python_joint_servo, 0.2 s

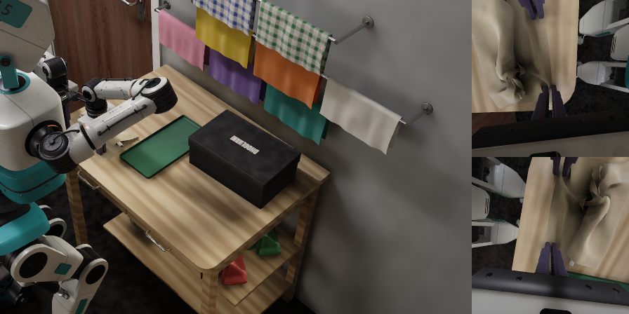R joints 110 18 -115 124 97 -65 4, 304 -47 13, -1 1 -100, 99 11 0, 5. L joints 72 40 -80 137 79 -98 12, 280 126 13, 0 0 -100, -99 -11 0, 8. Torso joints 279. Base. Camera -542 -1353 1480, 55 46 -70, 69 -72 7
right.servo_j([1.912, 0.316, -1.998, 2.164, 1.686, -1.127, 0.069])
right.gripper.move(0.005)
left.servo_j([1.260, 0.695, -1.402, 2.396, 1.383, -1.717, 0.210])
left.gripper.move(0.008)
torso.move(0.279)
base.move(0.000, 0.000, 0.000)

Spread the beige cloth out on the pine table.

right.servo_j([1.908, 0.319, -2.002, 2.155, 1.684, -1.128, 0.057])
right.gripper.move(0.000)
left.servo_j([1.258, 0.700, -1.404, 2.389, 1.378, -1.714, 0.199])
left.gripper.move(0.007)
